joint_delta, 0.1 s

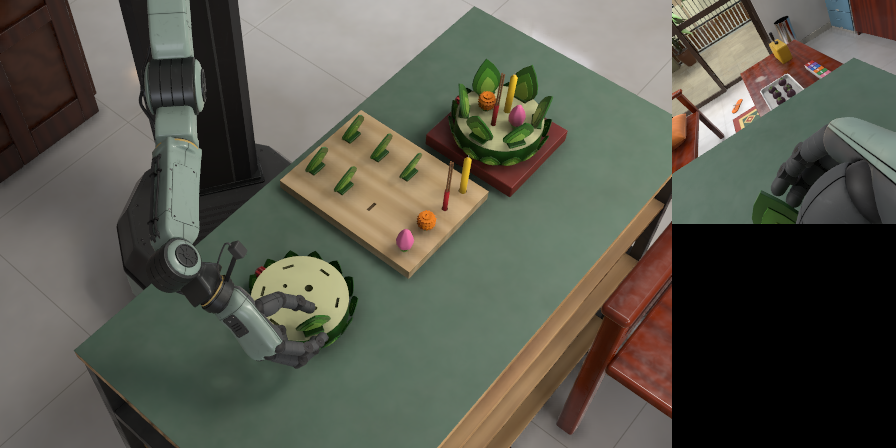R joints 11 41 46 50 -71 6, 780 75 88, -18 82 -54, 95 0 -31, 37, tips 19 28 148, 30 84 150, 8 84 150, -14 49 79. Torso joints 680. Base. Camera 1549 -83 1480, -56 15 -81, 27 96 -1

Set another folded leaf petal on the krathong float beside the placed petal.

R502503499500497500499t500501500i500499500m500499500r500500499
